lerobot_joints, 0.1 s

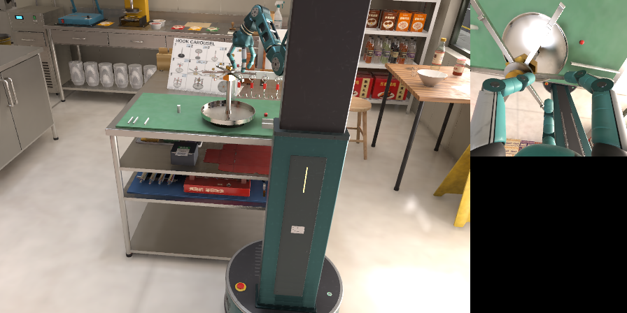R joints -30 21 110 25 -97 150, 433 253 1078, 1 0 -100, -34 -94 -1, 58, tips 0 -35 151, 33 19 152, -33 19 152. Torso joints 835. Base. Camera -1245 184 1558, 87 4 -49, 7 -100 4
{"j1.pos": -29.9, "j2.pos": 21.0, "j3.pos": 110.2, "j4.pos": 24.8, "j5.pos": -97.4, "j6.pos": 150.3, "grip.pos": 39, "thumb_x.pos": 0.0, "thumb_y.pos": -34.7, "thumb_z.pos": 151.4, "index_x.pos": 33.2, "index_y.pos": 19.2, "index_z.pos": 152.0, "middle_x.pos": -33.1, "middle_y.pos": 19.1, "middle_z.pos": 152.2, "t1.pos": 835.0, "forward.pos": 0.0, "left.pos": 0.0, "turn_left.pos": 0.0}

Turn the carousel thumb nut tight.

{"j1.pos": -31.4, "j2.pos": 19.8, "j3.pos": 112.0, "j4.pos": 24.3, "j5.pos": -97.9, "j6.pos": 151.4, "grip.pos": 39, "thumb_x.pos": 0.0, "thumb_y.pos": -34.3, "thumb_z.pos": 151.3, "index_x.pos": 33.1, "index_y.pos": 19.5, "index_z.pos": 151.9, "middle_x.pos": -33.2, "middle_y.pos": 19.1, "middle_z.pos": 152.1, "t1.pos": 835.0, "forward.pos": 0.0, "left.pos": 0.0, "turn_left.pos": 0.0}
